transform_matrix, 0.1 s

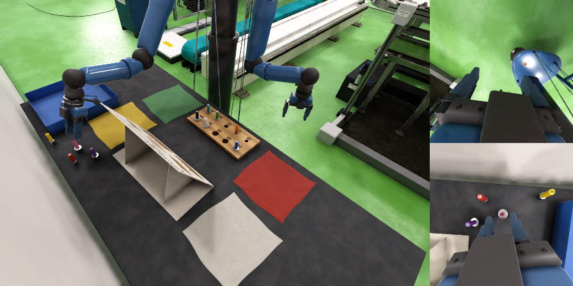R 659 -475 100, 43 -15 -89, -34 -94 0, 38. L 251 440 32, 0 0 -100, 0 -100 0, 94. Base. Camera 1181 192 786, -65 -11 -75, -20 98 3
right matrix: 0.841 -0.335 0.425 0.659 -0.298 -0.942 -0.155 -0.475 0.453 0.003 -0.892 0.100; gripper: 0.038
left matrix: 1.000 0.000 0.001 0.251 0.000 -1.000 0.000 0.440 0.001 0.000 -1.000 0.032; gripper: 0.094
base: 0.000 0.000 0.000

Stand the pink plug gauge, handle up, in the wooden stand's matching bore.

right matrix: 0.838 -0.337 0.430 0.673 -0.297 -0.941 -0.160 -0.481 0.458 0.006 -0.889 0.100
left matrix: 1.000 0.000 0.001 0.250 0.000 -1.000 -0.001 0.440 0.001 0.001 -1.000 0.032
